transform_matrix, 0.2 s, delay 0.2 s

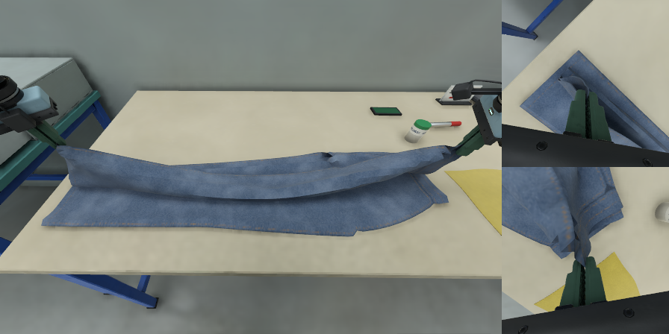R 539 -495 150, 14 -13 -98, 93 -32 18, 3. L 566 470 146, 14 -1 -99, 56 -82 8, 3. Base. Head 0 48. Camera 203 0 460, 67 0 -74, 0 -100 0
right matrix: 0.341 0.929 0.144 0.539 0.937 -0.324 -0.131 -0.495 -0.075 0.180 -0.981 0.150; gripper: 0.003
left matrix: 0.816 0.562 0.138 0.566 0.568 -0.823 -0.007 0.470 0.110 0.084 -0.990 0.146; gripper: 0.003
base: 0.000 0.000 0.000
head: 0.000 0.838

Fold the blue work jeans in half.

right matrix: 0.264 0.934 0.243 0.574 0.959 -0.226 -0.173 -0.499 -0.107 0.278 -0.955 0.170; gripper: 0.000
left matrix: 0.702 0.670 0.243 0.595 0.694 -0.720 -0.019 0.475 0.162 0.182 -0.970 0.171
head: 0.001 0.838
